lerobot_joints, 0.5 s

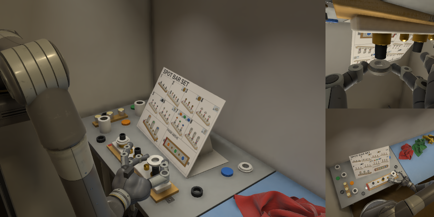R joints 83 78 8 102 -84 -99 -57, 405 -260 106, 84 54 0, -54 84 0, 46, tips 0 -36 176, 30 94 176, 0 33 178, -30 94 176. Torso joints 870. Camera 76 -922 664, 43 78 -45, 87 -49 -2
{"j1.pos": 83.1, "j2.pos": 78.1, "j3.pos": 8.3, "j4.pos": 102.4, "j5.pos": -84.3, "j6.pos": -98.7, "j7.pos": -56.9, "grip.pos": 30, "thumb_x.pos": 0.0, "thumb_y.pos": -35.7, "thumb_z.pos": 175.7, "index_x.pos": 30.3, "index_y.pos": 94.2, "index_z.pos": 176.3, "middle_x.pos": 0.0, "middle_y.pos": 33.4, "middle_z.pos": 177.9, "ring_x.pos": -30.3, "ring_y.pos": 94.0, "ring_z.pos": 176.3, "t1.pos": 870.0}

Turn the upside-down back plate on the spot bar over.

{"j1.pos": 83.2, "j2.pos": 77.4, "j3.pos": 8.4, "j4.pos": 103.0, "j5.pos": -84.3, "j6.pos": -98.8, "j7.pos": -56.7, "grip.pos": 21, "thumb_x.pos": 0.0, "thumb_y.pos": -29.2, "thumb_z.pos": 174.6, "index_x.pos": 30.3, "index_y.pos": 94.4, "index_z.pos": 176.8, "middle_x.pos": 0.0, "middle_y.pos": 23.9, "middle_z.pos": 175.8, "ring_x.pos": -30.3, "ring_y.pos": 94.1, "ring_z.pos": 176.2, "t1.pos": 870.0}
